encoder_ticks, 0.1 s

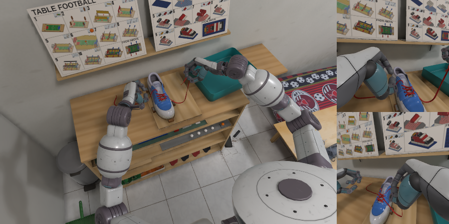R joints 90 43 -38 107 67 -60 57, 817 -84 1021, 5 70 -71, 99 6 14, 0, tips 24 50 133, 29 65 136, 9 56 79. L joints 72 32 -17 110 50 -63 41, 839 133 977, 26 -64 -72, -95 -2 -33, 1, tips 24 -42 134, 27 -74 135, 9 -54 93. Torso joints 315. Base. Camera 176 271 1826, 51 -20 -84, -37 -93 0
3068,2541,1611,3270,2805,1368,2691,0,24,50,133,29,65,136,9,56,79,2864,2412,1855,3295,2620,1329,2519,1,24,-42,134,27,-74,135,9,-54,93,315,0,0,2048

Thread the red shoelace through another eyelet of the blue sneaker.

3101,2519,1551,3282,2659,1317,2712,0,25,59,128,30,56,130,9,56,79,2864,2412,1856,3294,2621,1329,2519,1,24,-42,134,27,-73,135,8,-54,93,315,0,0,2048
